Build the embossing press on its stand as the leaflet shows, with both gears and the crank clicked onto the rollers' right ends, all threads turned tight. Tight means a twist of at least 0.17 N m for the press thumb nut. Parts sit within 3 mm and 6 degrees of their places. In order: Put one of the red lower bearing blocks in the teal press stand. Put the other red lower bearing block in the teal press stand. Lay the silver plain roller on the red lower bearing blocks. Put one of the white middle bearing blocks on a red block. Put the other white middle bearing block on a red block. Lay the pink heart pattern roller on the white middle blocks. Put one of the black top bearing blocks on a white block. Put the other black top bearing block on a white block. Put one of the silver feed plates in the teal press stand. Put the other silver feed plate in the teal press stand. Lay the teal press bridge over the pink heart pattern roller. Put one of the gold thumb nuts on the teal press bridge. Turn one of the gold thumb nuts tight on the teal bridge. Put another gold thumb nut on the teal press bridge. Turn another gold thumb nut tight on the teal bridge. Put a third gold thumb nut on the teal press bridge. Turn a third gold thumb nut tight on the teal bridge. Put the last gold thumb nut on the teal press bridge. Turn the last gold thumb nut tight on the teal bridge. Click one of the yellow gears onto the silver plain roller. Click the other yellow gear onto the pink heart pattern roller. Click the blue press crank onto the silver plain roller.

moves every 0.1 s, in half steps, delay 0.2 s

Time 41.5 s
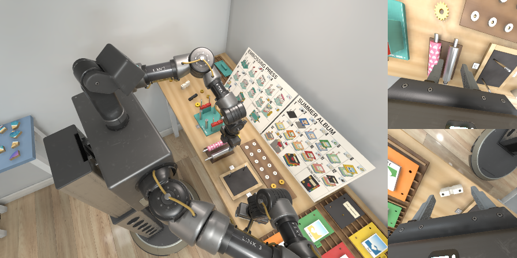C557 R553739287500600500404500528086e566642235 L539739375499600500544500410043e505635413

hold
hold
hold
L496510499500500500494
L490520496
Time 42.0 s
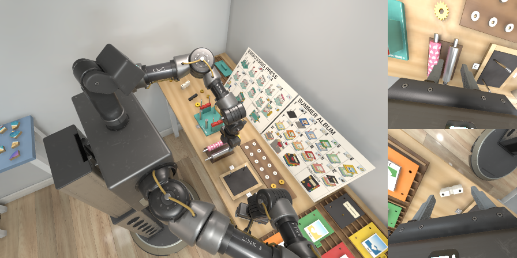C557 R553739287500600500404500528086e566642235 L539739375499600500544500410043e505635414

L480534493e499538507
L472542492e499550510
L478546494500502500500e499548504
L491544498e498534496
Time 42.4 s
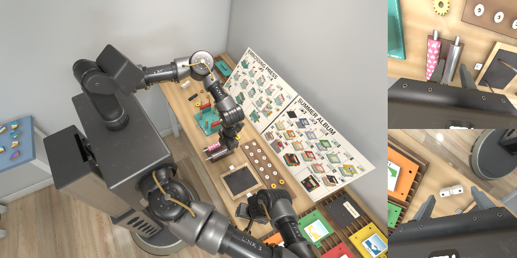C557 R553739287500600500404500529086e566643235 L535746373499600500544500410037e505642415

L497536500e498528496
L500522500e497524500
hold
hold
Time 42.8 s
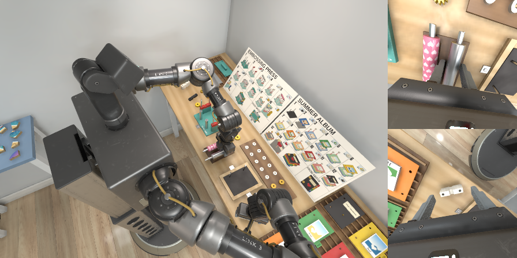C557 R553739287500600500404500528086e566642235 L534752373499600500543500410037e505648414

hold
L500500500500500500463
hold
hold
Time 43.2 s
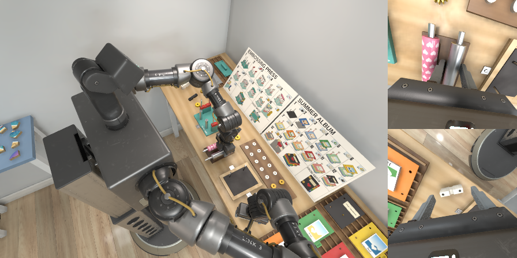C557 R553739287500600500404500528086e566642235 L534752373500600500543500410033e505649414

hold
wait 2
L499484502
L499466502500498500500
L502432504500490500500
